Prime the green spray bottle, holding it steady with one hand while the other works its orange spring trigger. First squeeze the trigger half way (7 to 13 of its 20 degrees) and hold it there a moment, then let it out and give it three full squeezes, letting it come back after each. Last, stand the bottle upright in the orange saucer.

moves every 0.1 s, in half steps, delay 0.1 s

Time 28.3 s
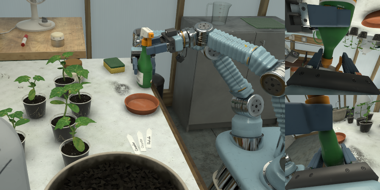C528 R507621525510523403400500490056e581615588 L505598527406518472528501404058e619605493

L503496501498500501490
L503496501497498499490
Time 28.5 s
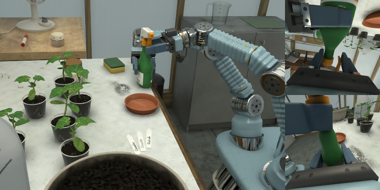C528 R507621525510523403401500490056e581615588 L505598527406517472528501404057e619605493

L501496502497498499490
L502496499497498499490
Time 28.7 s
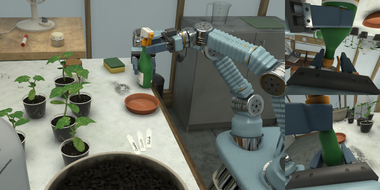C528 R507621525510522403401500489056e581615588 L504598528406518472529501404053e619605493

hold
hold
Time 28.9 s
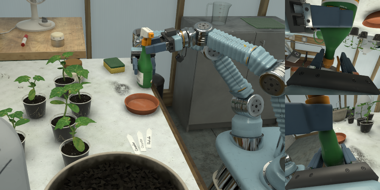C528 R507621525510522403401501489056e581615588 L504597528406518472529501404052e619605493

L503496498498500501510
L504496495498500501504
L505498492499498498511
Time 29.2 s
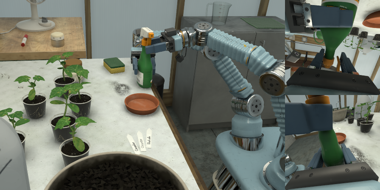C528 R507621525510522403400500490056e581615588 L504597528405517472528501404060e619605493

L505498492499498498500
L504498495500500500504
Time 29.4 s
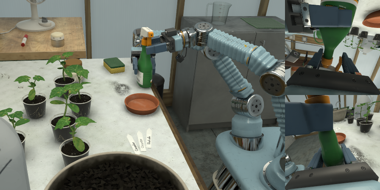C528 R507621525510523403400500490056e581615588 L505597527406518472529501404065e619605493

L502496496498500501500
hold
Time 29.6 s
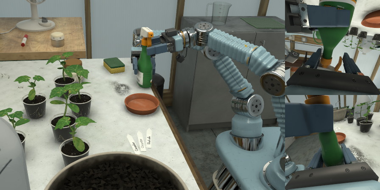C528 R507621525510523403400500490056e581615588 L505598527406518472529501404070e620605492

hold
hold
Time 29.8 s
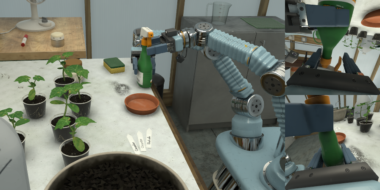C528 R507621525510523403400500490056e581615588 L505597527406517471529500404070e619605493

L503498501500500500489
hold
hold
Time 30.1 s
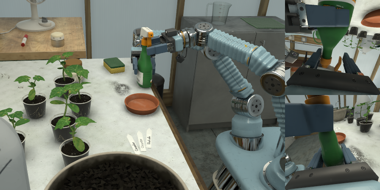C528 R507621525510523403400500490056e581615588 L505598527406517472529500404062e619605493

L502496496
L503496498500500500490
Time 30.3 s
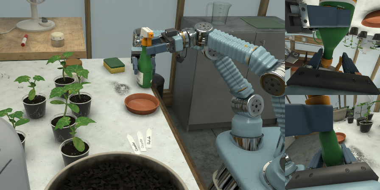C528 R507621525510523403400500490056e581615588 L505598527406517472529500404062e619605493

L501496502500500500490
L503496501500498500490
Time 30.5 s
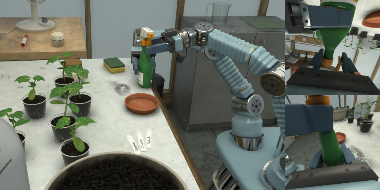C528 R507621525510523403401500490056e581615588 L505598527406518472529501404057e619605493

L503496501500498500490
L503496498497498499490
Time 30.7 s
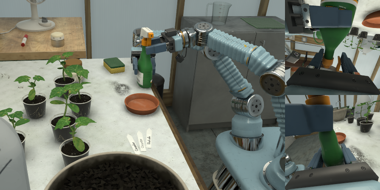C528 R507621525510523403401500490056e581615588 L504598528406518472529501404052e619605493

hold
hold
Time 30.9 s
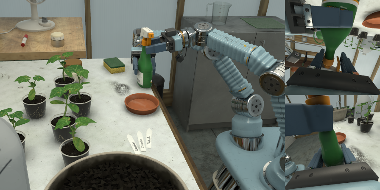C528 R507621525510522403401500490056e581615588 L504598528406518472529501404052e619605493

L504496495498500501510
L505496492498500501504
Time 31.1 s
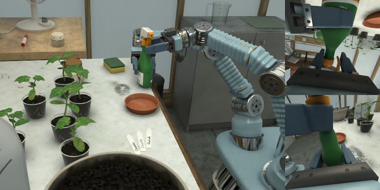C528 R507621525510522403400500490056e581615588 L505597527406517472529500404063e619605493

L504498495
L503498494499498498503
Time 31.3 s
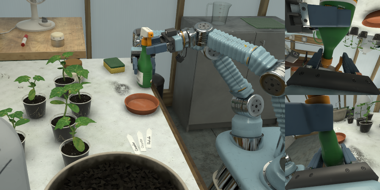C528 R507621525510523403400500490056e581615588 L505597527406517472528501404060e619605493

L503496494499498498509
hold
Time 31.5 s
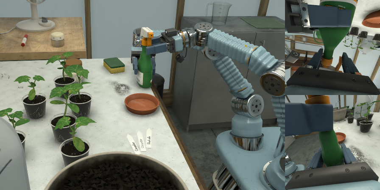C528 R507621525510523403400500490056e581615588 L505598527406518471529500404069e619605493

L503496498
hold
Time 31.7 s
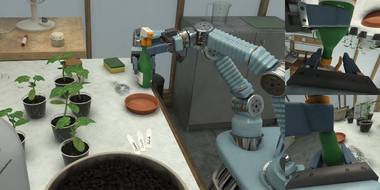C528 R507621525510523403400500490056e581615588 L505597527406518471529500404069e619605493

L503498498500500500489
hold
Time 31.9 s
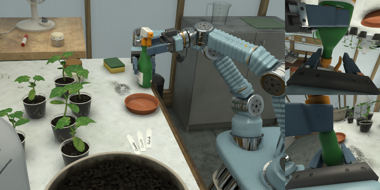C528 R507621525510523403400500490056e581615588 L505598527406518471529500404063e619605493

L502496499
hold
